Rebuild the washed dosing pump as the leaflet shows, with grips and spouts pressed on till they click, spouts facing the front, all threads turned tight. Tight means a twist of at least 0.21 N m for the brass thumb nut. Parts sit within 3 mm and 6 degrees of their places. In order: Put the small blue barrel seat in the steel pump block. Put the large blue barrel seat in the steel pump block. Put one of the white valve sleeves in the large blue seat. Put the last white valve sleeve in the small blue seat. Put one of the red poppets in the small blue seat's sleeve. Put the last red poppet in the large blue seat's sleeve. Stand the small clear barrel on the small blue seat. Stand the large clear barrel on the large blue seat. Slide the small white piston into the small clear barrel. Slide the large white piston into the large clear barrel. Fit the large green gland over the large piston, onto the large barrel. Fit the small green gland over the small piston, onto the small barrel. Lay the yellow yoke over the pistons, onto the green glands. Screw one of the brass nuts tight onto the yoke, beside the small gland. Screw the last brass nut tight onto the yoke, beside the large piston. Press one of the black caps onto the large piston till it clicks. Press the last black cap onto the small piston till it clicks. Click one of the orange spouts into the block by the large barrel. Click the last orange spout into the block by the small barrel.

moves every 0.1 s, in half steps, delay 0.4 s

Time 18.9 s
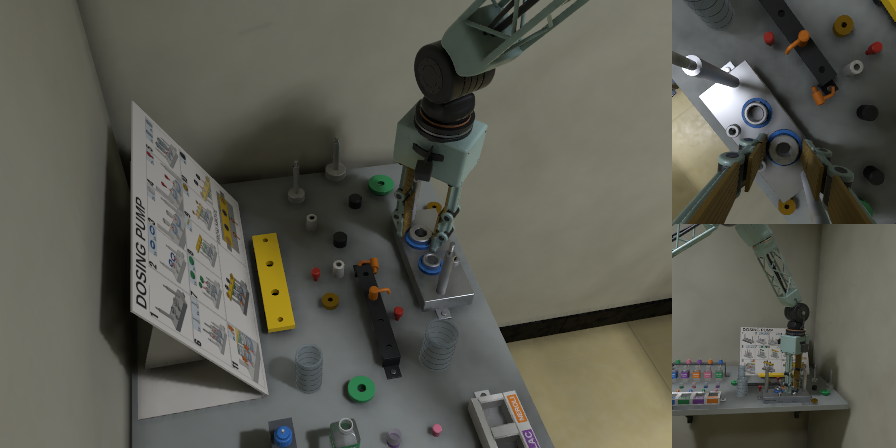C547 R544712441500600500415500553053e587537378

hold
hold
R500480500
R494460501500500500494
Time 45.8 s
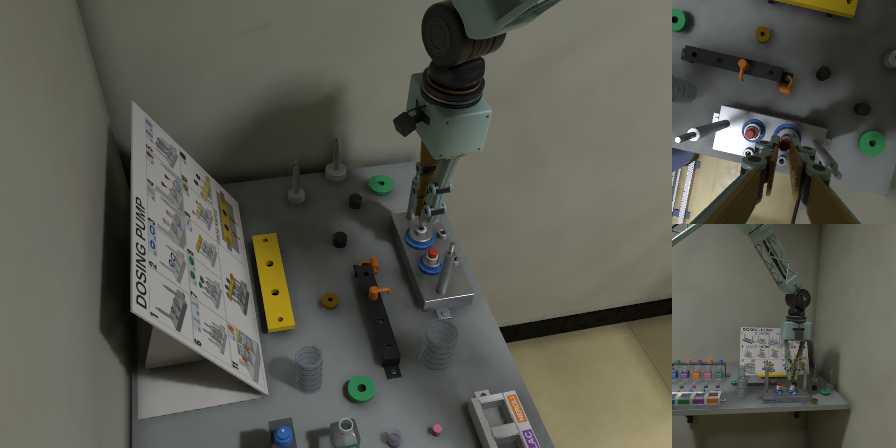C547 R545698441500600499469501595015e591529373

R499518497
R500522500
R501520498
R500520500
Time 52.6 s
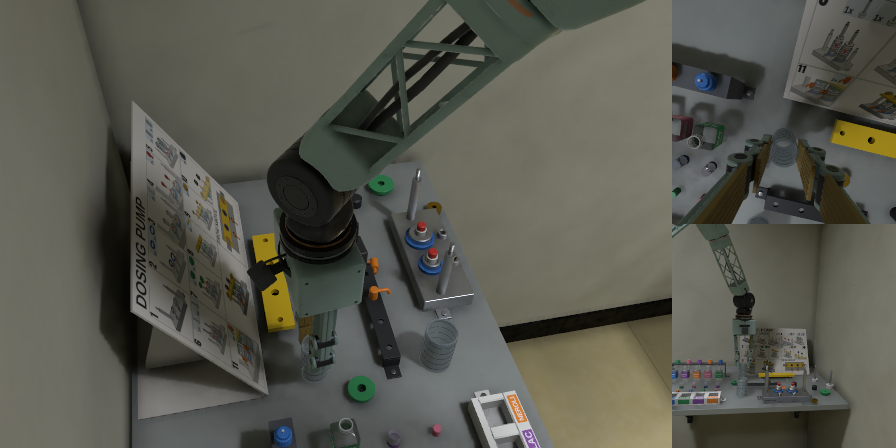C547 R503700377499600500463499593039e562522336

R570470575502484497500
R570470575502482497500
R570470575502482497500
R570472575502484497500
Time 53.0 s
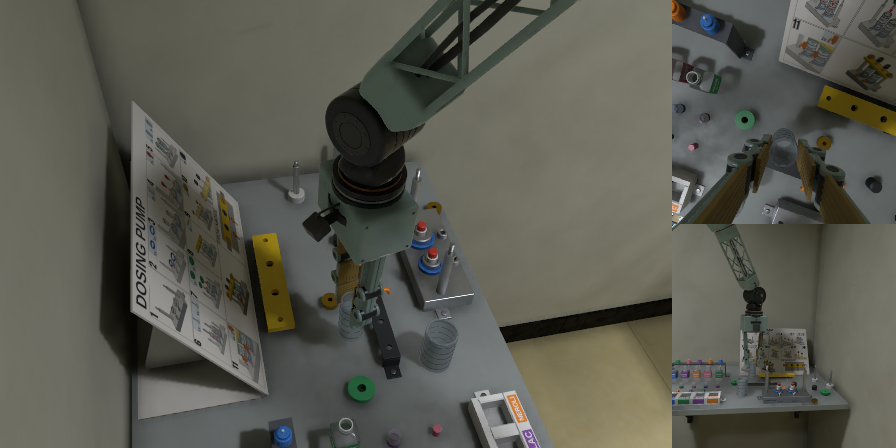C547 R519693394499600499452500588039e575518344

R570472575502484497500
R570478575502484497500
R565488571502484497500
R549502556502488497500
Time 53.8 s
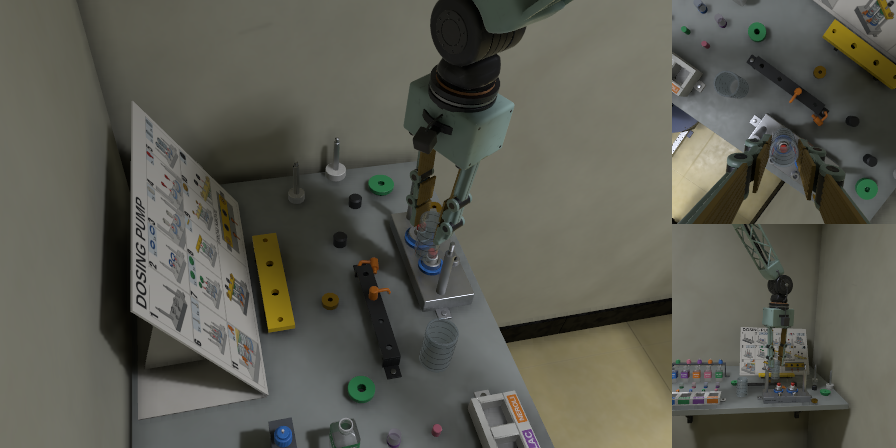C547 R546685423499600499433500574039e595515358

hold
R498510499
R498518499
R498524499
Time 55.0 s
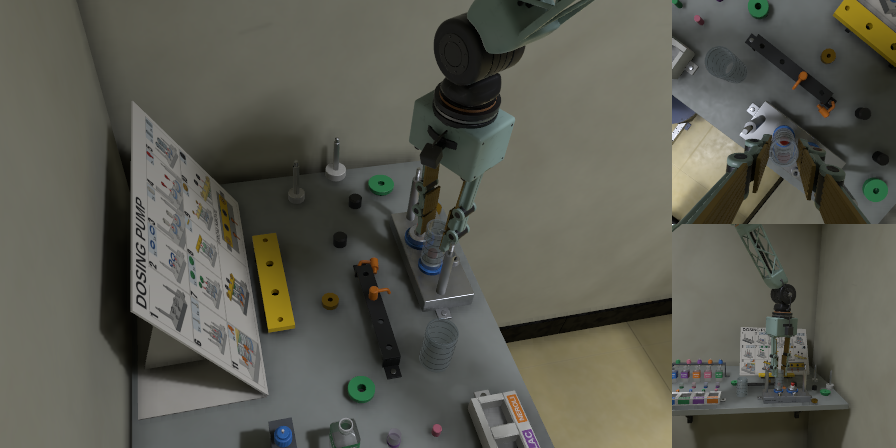C547 R548695425500600500432500573039e592520363

hold
R500500500500500500510
R500500500500500500508
hold
hold
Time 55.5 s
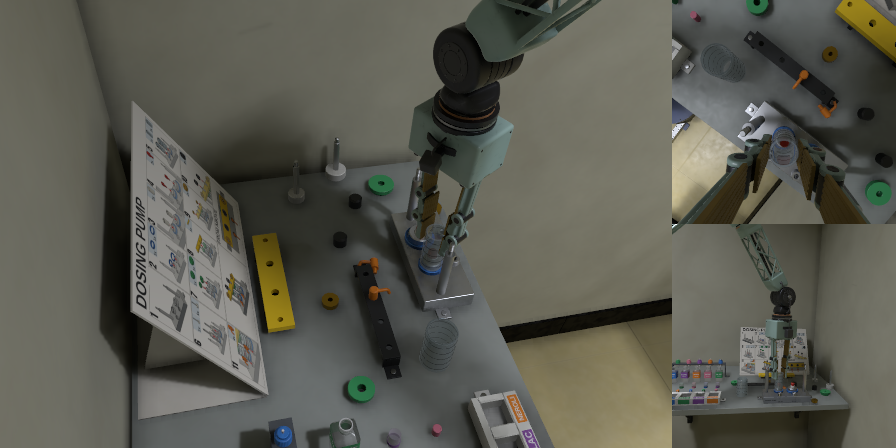C547 R548697425500600500432500573039e592521364

hold
hold
hold
hold
R500476500
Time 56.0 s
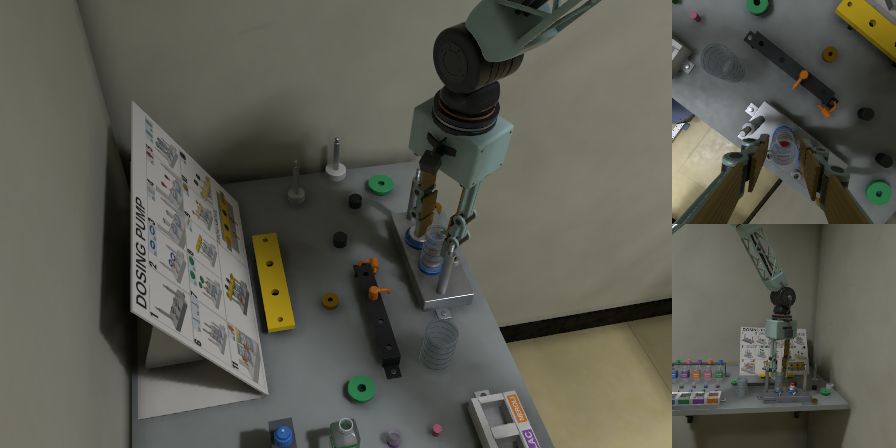C547 R548697425500600500432500573047e592521364

R500446500
R502416497
R501408491500500500506
R499422466
R498450436498500499513
R497498416
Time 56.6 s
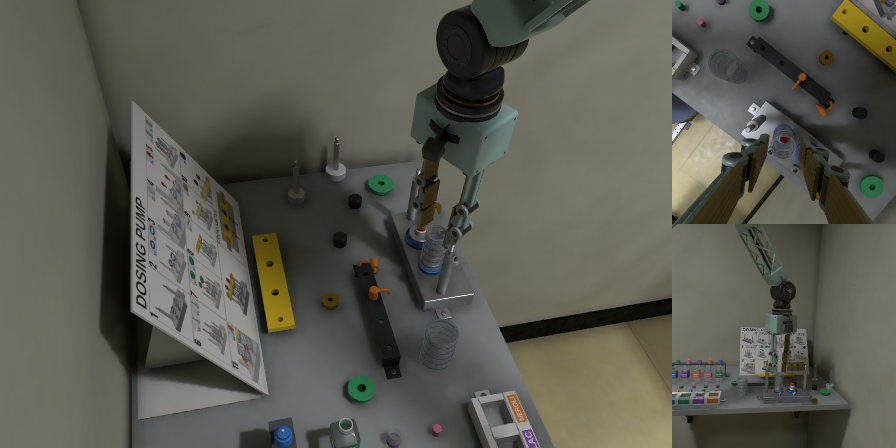C547 R548686425500600501432500573047e595515359

R496538410498500499507
R496560410
R499562410
R500560412
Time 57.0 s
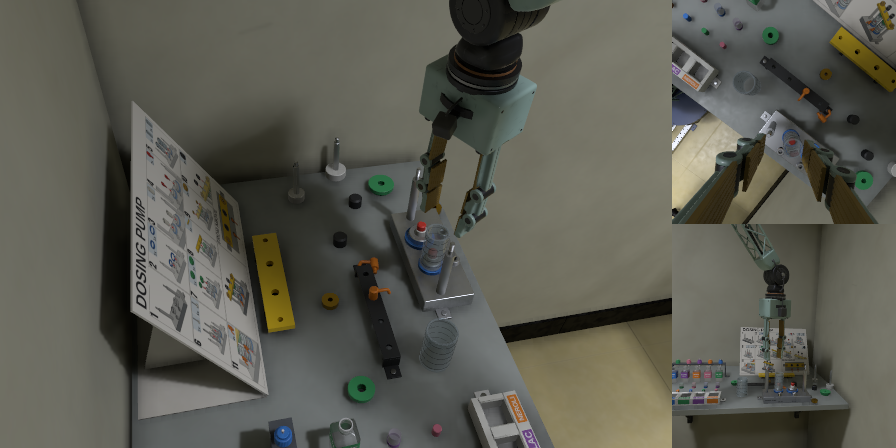C547 R548675412500600501432499573060e599506347

R500558420
R500546437
R501530457
R500514478
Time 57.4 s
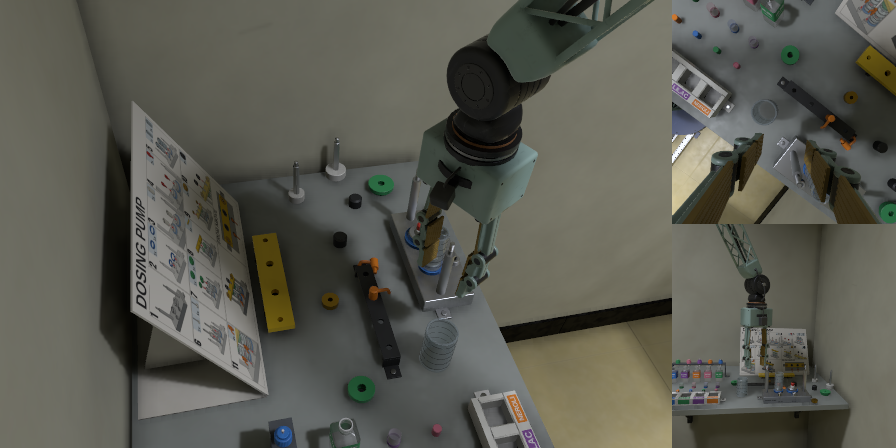C547 R547689393500600501432499573064e593507343

hold
R500500500
hold
R500502500
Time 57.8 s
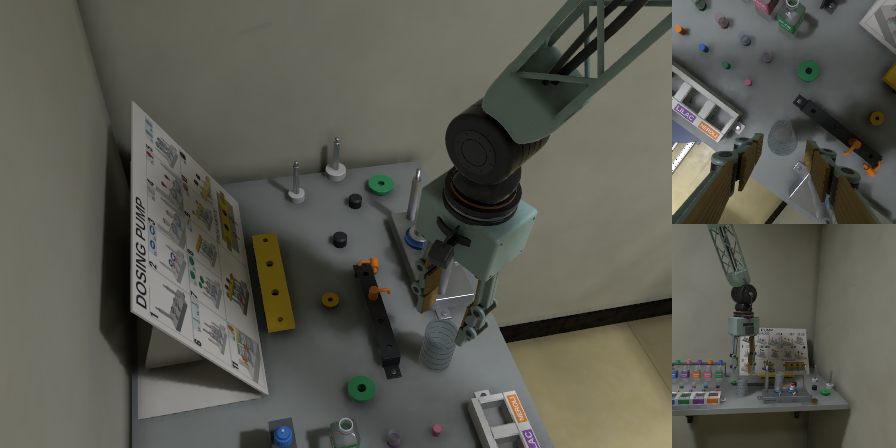C547 R547696383500600501432499573064e588508341

R500514500
R500528500
R500538500
R500542500
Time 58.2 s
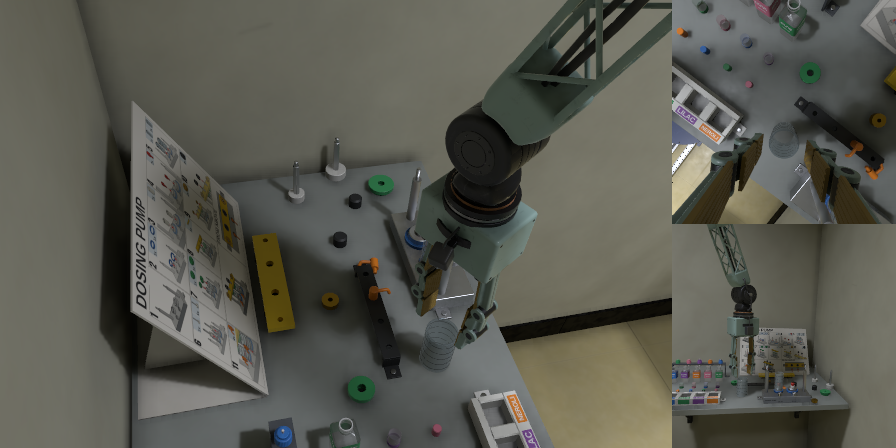C547 R547696383500600500432500573064e588509342

R500532500
R501518498
R501506498
hold
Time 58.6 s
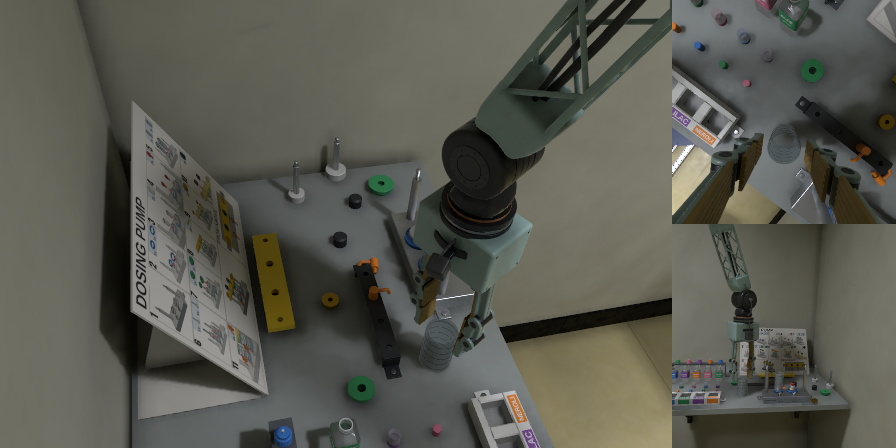C547 R547704383500600500432500573064e584513346

hold
R500500500500500500480
hold
hold
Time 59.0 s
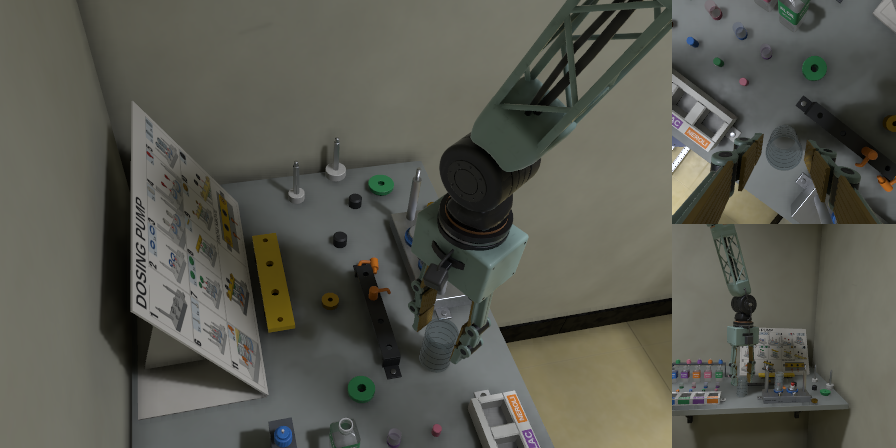C547 R547706383500600500432500573064e583515347

hold
hold
hold
hold
R500500500500500500495
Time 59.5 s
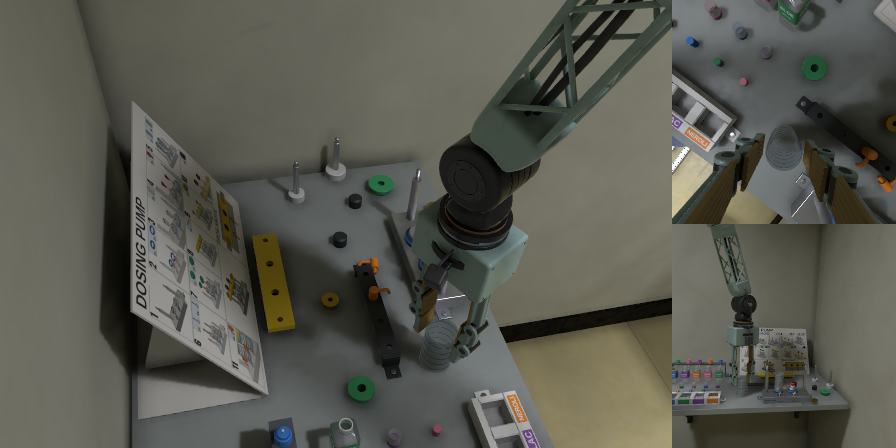C547 R547706383500600500432500573049e583515347

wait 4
R501480503
R500458507
R501434520500498500500
R497422537500496500500
R497412547498496499500
R498410549500496500500
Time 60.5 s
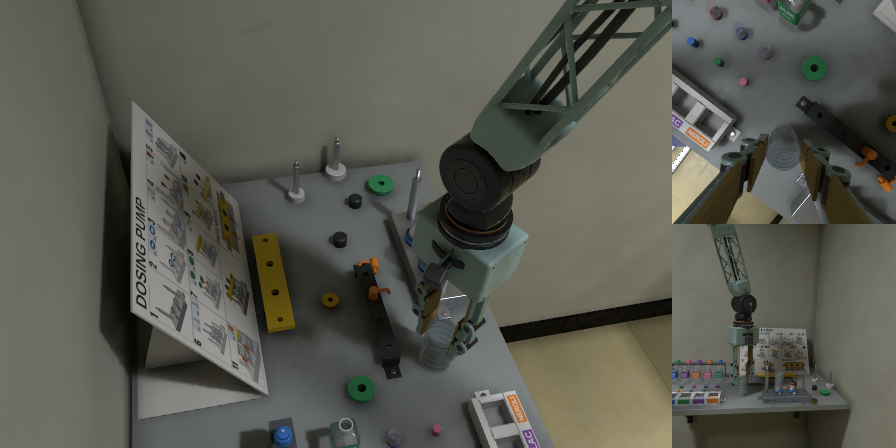C547 R547703383500600500432500573049e585512345

R498412549500496500500
R498412549500496500500
R497416554501496498500
R497422561501494498500
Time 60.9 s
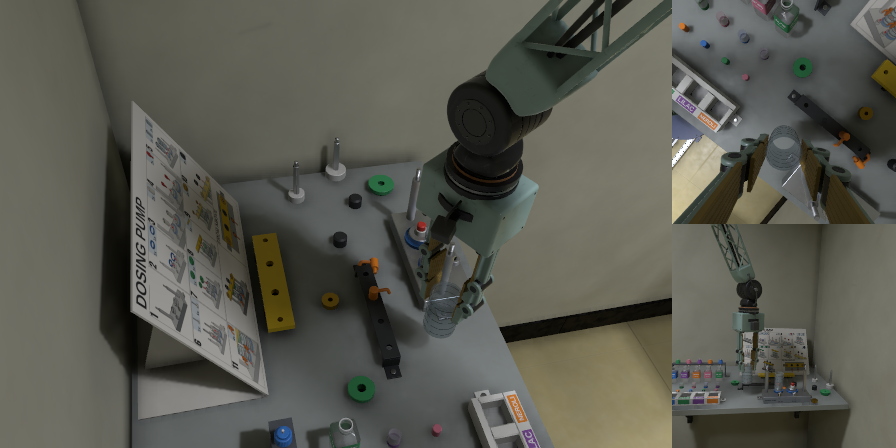C547 R547683392499600500429500571049e596504340

R496452580501494498500
R495484596501492498500
R493516602502492501500
R495532599502492501500
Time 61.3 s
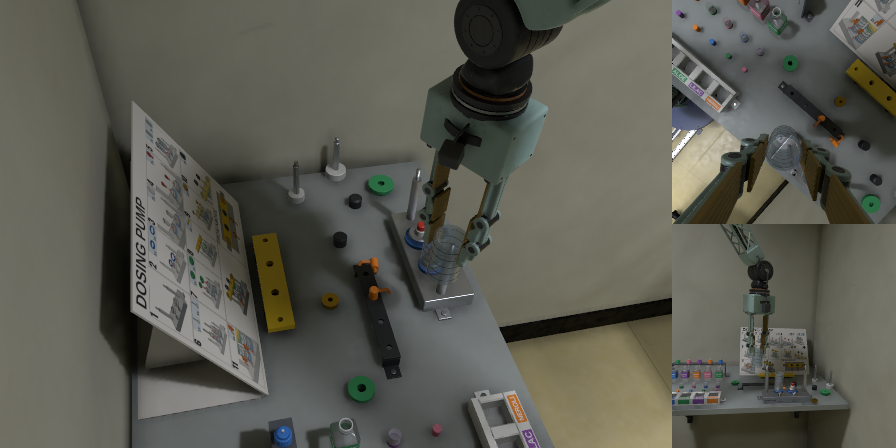C547 R546667402500600500427500569049e603500338

R494544598504492501500
R495554589504492501500
R496570565506494502500
R498582542506496502500
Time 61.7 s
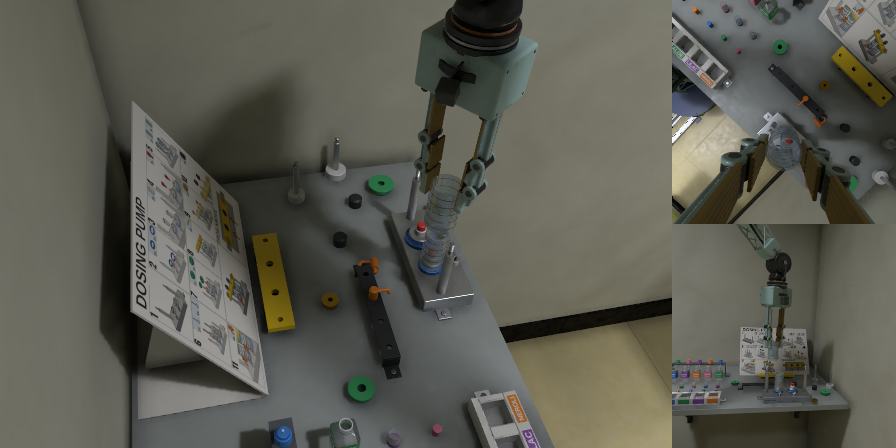C547 R545664422500600498423502564049e600508351

R500572522
R500550510
R501524503
hold
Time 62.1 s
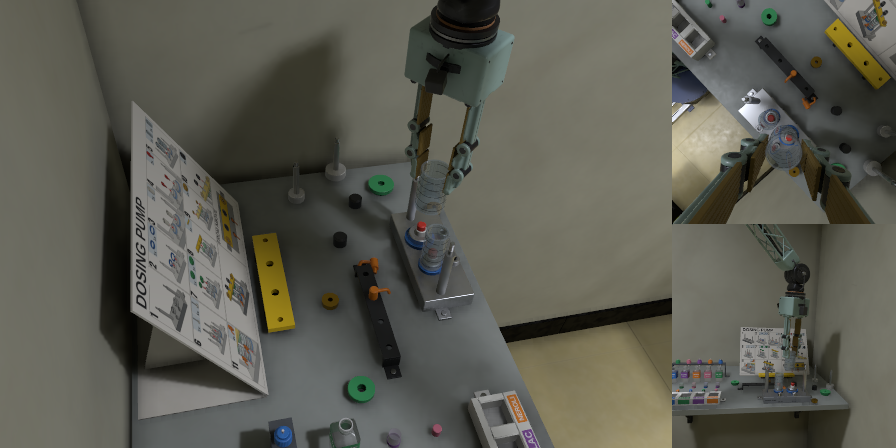C547 R544677439500600498420501560049e595520365

hold
hold
hold
hold
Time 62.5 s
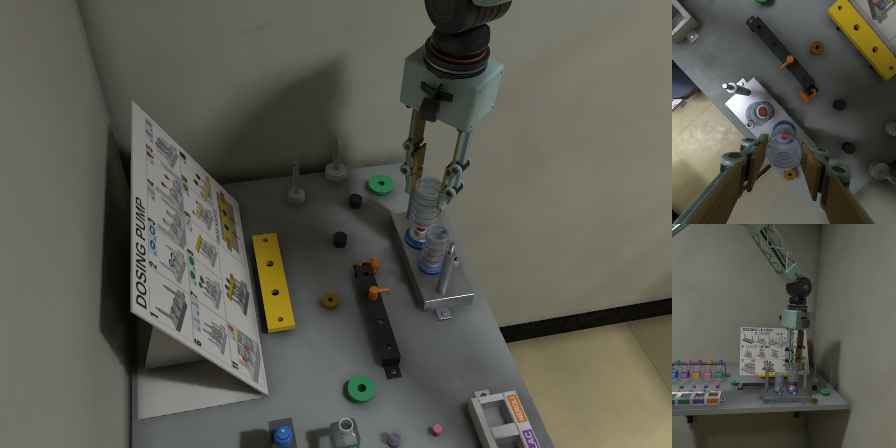C547 R544686441500600500420500560049e594523368

R498510499
R498520499
R500524500
R500524500
R500526500
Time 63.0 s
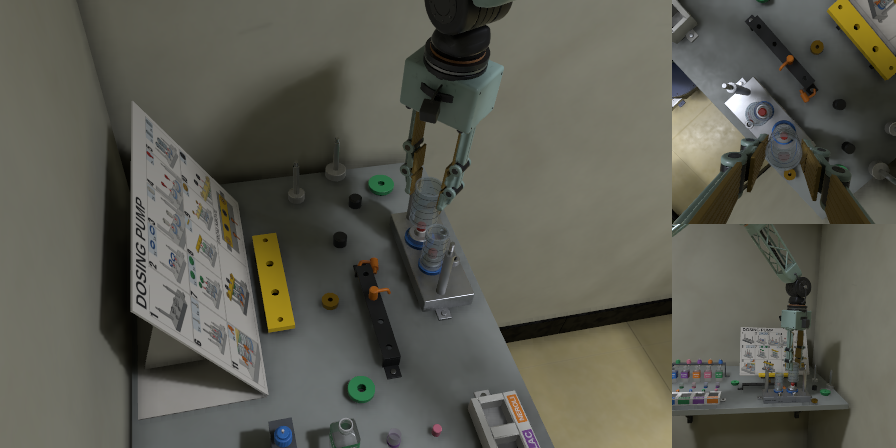C547 R544686441500600500420500560049e594523368

R500530500
R500526500
R500520500
R500510500
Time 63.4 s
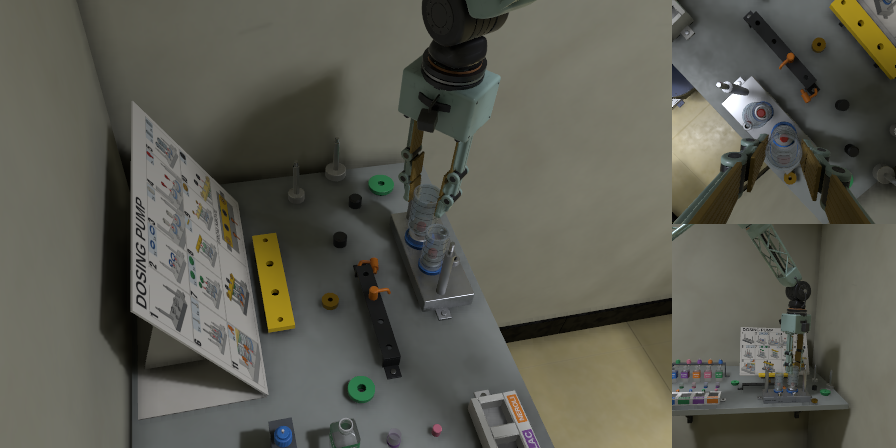C547 R544691441500600500420500560049e592526370

R500504500
R500500500
hold
R500500500500500500510
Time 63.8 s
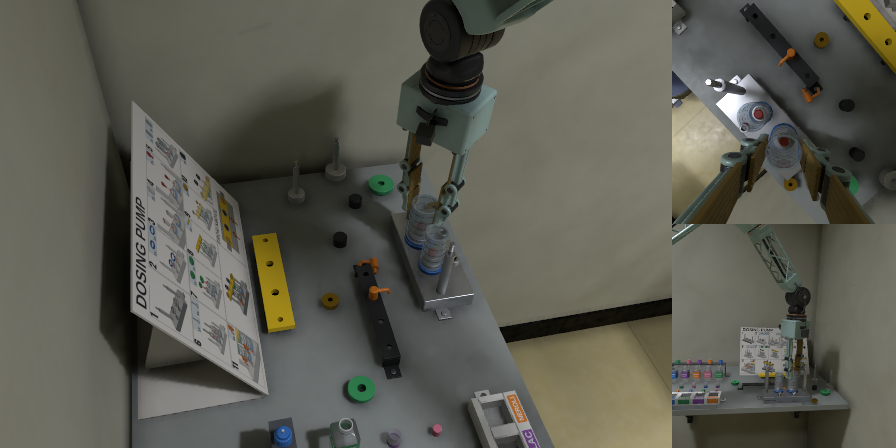C547 R544697440500600500420500560049e591528372

R500500500500500500508
hold
hold
hold
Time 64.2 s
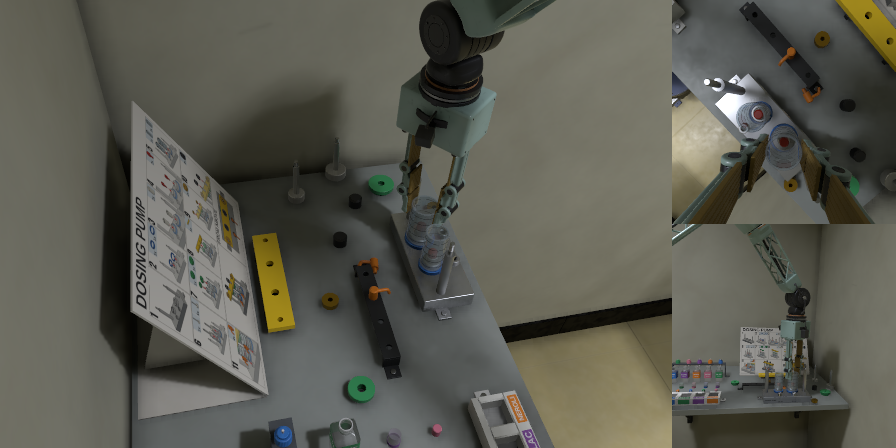C547 R544697440500600500420500560050e591528372

hold
R500476500
R499446502
R493420503500502500500
R480416511500504500489
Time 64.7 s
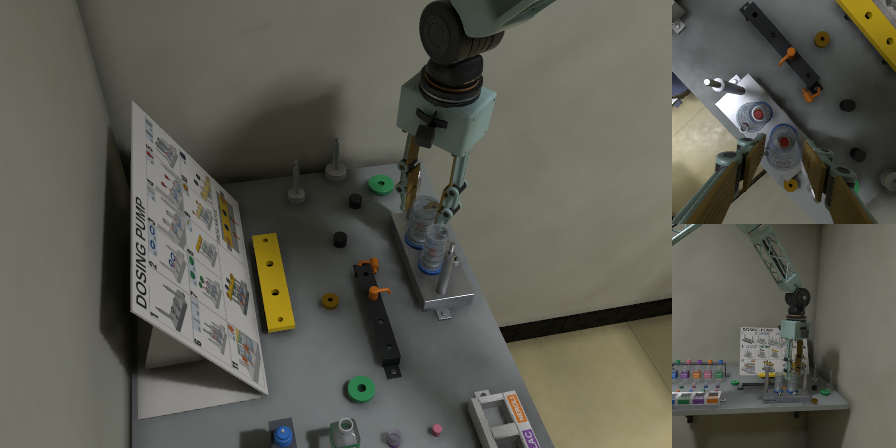C547 R544697440500600500420500560057e591528372

R450450526498510499500
R418490545498518499480
R400522553498520499500
R403526550500520500491
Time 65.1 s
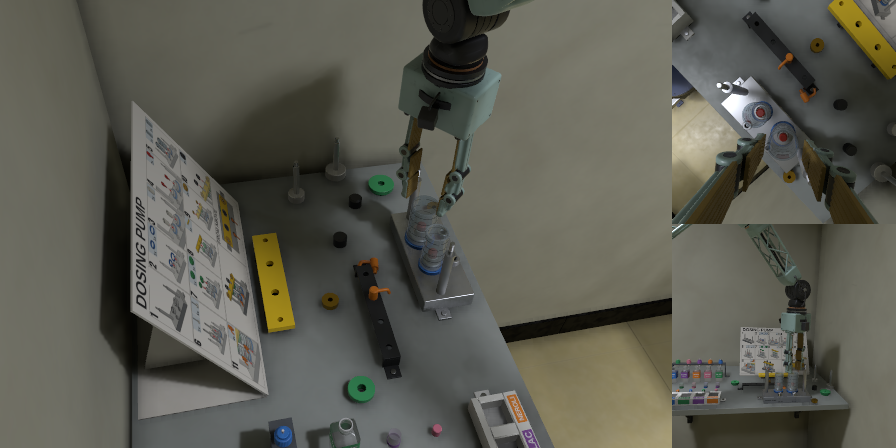C547 R543684441499600501421499561057e594521366

R403526550503520502500
R402530551503520502500
R402528551502522504500
R403528552502522504500
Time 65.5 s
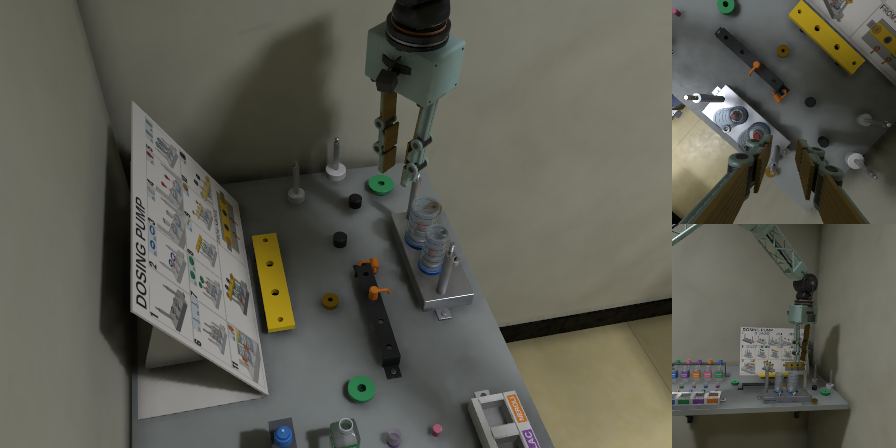C547 R526681450501600499429501570034e582534373

R404530551504520505500
R409528547505518503500
R430524539505514503500
R451518525504510505500
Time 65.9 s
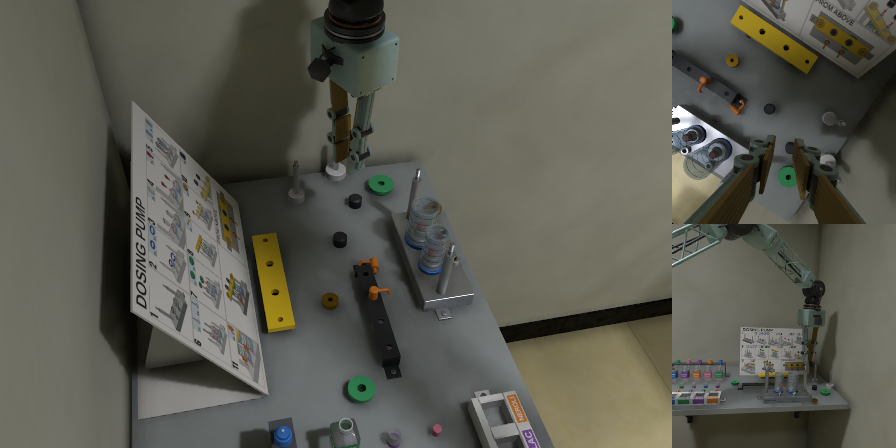C547 R505686462502600498441502581028e569554381

R475508512
hold
hold
R500502500502500501500
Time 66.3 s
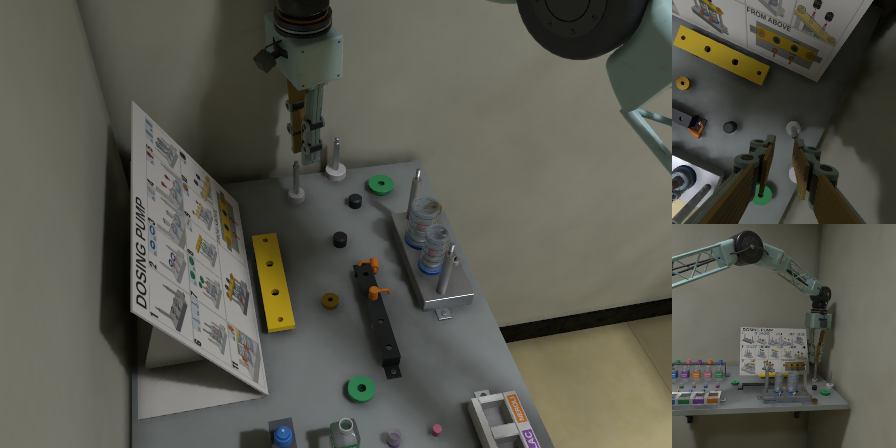C547 R488691471502600499451502587028e560573386

hold
R500504500
R500518500
R500536500
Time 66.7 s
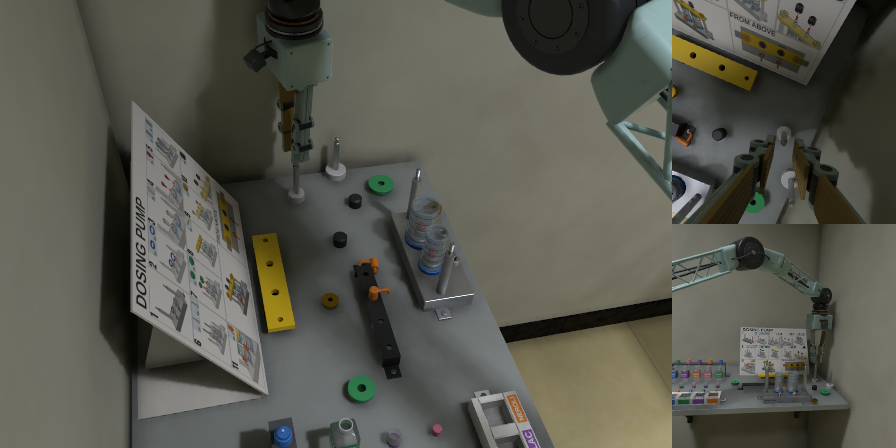C547 R486692471500600500453500588028e560572386

R500554500
R500558500
R499546502
R500526500
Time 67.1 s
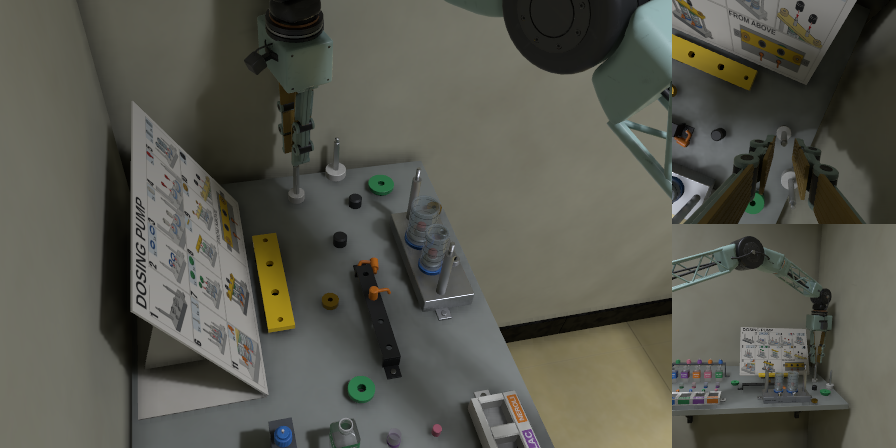C547 R486696471500600500453500588028e560574387

R501510498
hold
hold
R500498500500500500480
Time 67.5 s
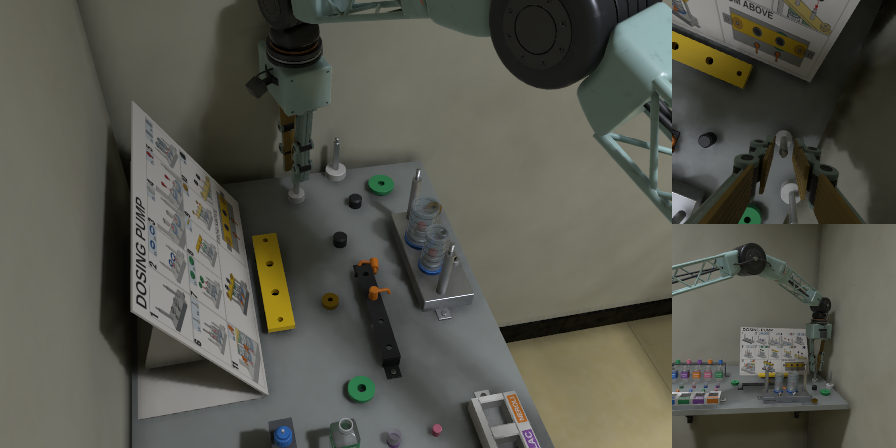C547 R486705472500600500453500588028e558579388

hold
hold
hold
hold
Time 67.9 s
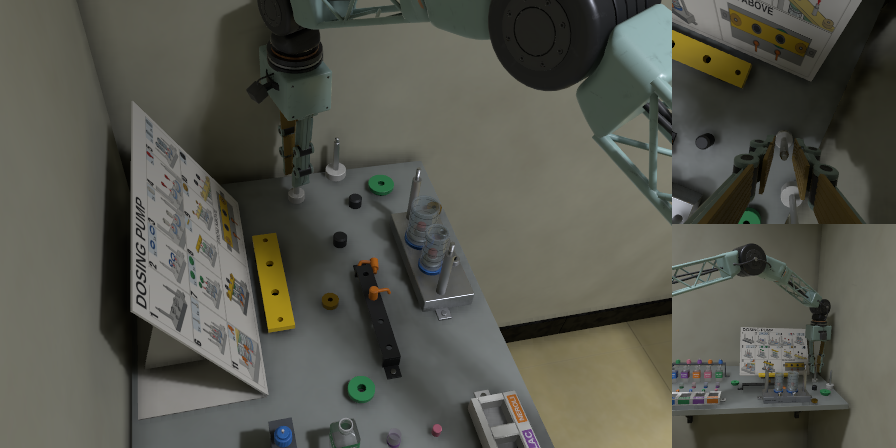C547 R486706471500600500453500588027e558578388

hold
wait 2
R506484495
R518466488
R539452471
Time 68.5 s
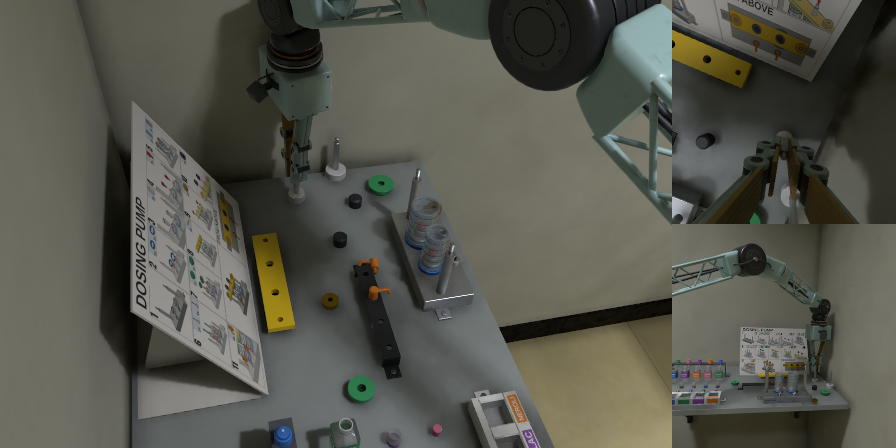C547 R486706471500600500453500588011e558578388

R559452456
R571450447
R572450445
R573452443
